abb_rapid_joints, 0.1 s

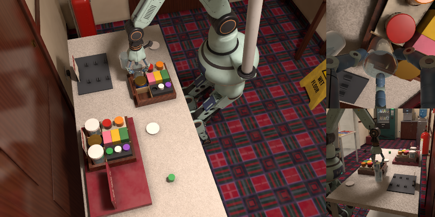R joints -4 19 118 -1 33 -83, 404 32 94, 1 0 -100, 3 100 0, 51, tips 0 -34 146, 29 16 146, -29 16 146. Torso joints 255. Base. Camera 502 1058 1260, -12 -54 -83, -97 23 0
MoveAbsJ [-4.4,19.1,118.5,-1.4,32.8,-82.7], vmax, fine, tool0;
g_MoveTo 51.0;
Set_thumb [0.0,-34.1,145.9];
Set_index [29.1,16.0,145.9];
Set_middle [-28.9,16.2,145.6];
Set_torso [255.0];
Set_base [0.0,0.0,0.0];

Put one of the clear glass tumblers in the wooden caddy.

MoveAbsJ [-4.4,19.3,118.5,-1.4,32.5,-82.7], vmax, fine, tool0;
g_MoveTo 49.0;
Set_thumb [0.0,-34.7,145.9];
Set_index [30.1,16.6,146.4];
Set_middle [-29.6,16.8,145.6];
Set_base [0.1,0.0,0.0];
